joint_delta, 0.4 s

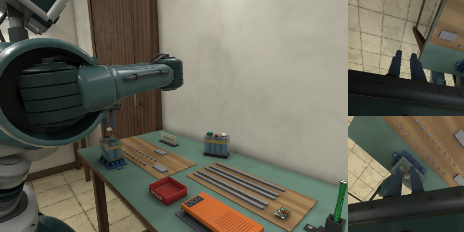R joints 95 -12 -87 99 -95 85 -124, 288 175 145, 13 16 -98, 83 -56 2, 18. L joints 78 94 -70 108 -87 98 -166, 339 491 155, 0 1 -100, 1 -100 -1, 19. Torso joints 345. Base. Camera -14 -620 347, 61 76 -21, 78 -63 -3

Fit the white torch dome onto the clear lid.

R486481485486490482473492 L500500500500500499500500 B500500500
